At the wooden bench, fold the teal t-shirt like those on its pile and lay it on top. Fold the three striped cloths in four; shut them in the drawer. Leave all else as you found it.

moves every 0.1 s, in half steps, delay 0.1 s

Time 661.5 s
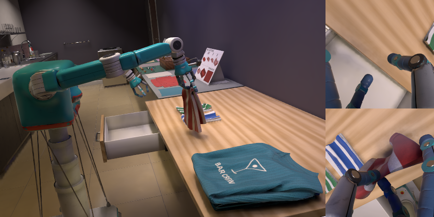C516 R523581592526596509409528469000t500492621i575500622m500505619r425500622e442543563 L458616726552585509583447516036t500525623i596500609m500476623r405500610e375579767

hold
hold
hold
R493494510
R484494521500502500500
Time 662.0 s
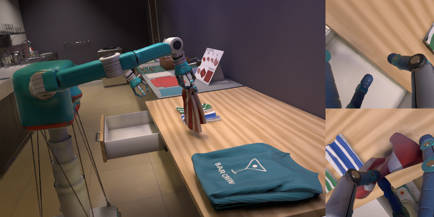C516 R523581592526596509409528470000t500492621i575500622m500505619r425500622e442543563 L458616726552585509583447516036t500525623i596500609m500476623r405500610e375579767

R475492530
R468492535499502502500
R466492539
R464492542502502501500
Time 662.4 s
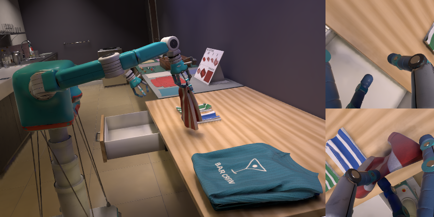C516 R518580599526596508408527471000t500492621i575500622m500505619r425500622e442542559 L458616726552585509583447516036t500525623i596500609m500476623r405500610e375579767

R464492542502504501500
R464492542
R463492544500502500500
R463494544500502500500
